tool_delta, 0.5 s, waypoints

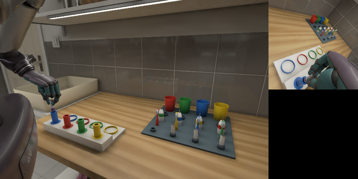R -345 221 587, 3 100 2, 100 -3 4, 6, tips 16 35 124, 21 55 125, 3 55 125, -10 40 66, -21 39 60. Base. Camera 351, -1 29 96, 100 3 0

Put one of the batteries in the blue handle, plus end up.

R500500512500500500494t499508498i500497499m501496498r500500499l500500500 B500501500
